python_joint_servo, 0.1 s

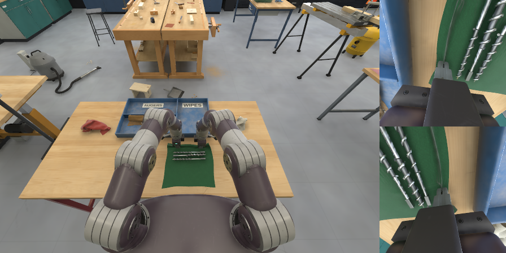R joints -14 69 19 62 0 29 -76, 521 -72 814, 1 0 -100, 100 1 1, 2. L joints -13 73 12 66 0 29 -77, 524 79 814, 0 0 -100, -100 0 0, 2. Torso joints 807. Base. Head 0 52. Camera 19 0 1675, 61 0 -79, 0 -100 0
right.servo_j([-0.250, 1.203, 0.338, 1.086, -0.006, 0.503, -1.324])
right.gripper.move(0.002)
left.servo_j([-0.231, 1.270, 0.203, 1.158, 0.007, 0.511, -1.342])
left.gripper.move(0.002)
torso.move(0.807)
base.move(0.000, 0.000, 0.000)
head.move(0.000, 0.909)

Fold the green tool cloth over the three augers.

right.servo_j([-0.253, 1.158, 0.355, 1.128, -0.008, 0.490, -1.320])
right.gripper.move(0.000)
left.servo_j([-0.234, 1.221, 0.221, 1.207, 0.007, 0.494, -1.340])
left.gripper.move(0.000)
